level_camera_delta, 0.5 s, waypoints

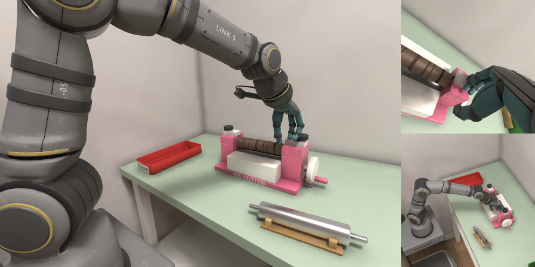R 209 165 463, 0 100 0, 87 0 48, 33, tips 13 17 104, 18 62 105, 3 62 105. Base. Camera 313, -2 28 96, 100 8 0

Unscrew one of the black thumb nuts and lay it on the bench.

R541500506500500501509t500495501i500504501m500504500 B500500500
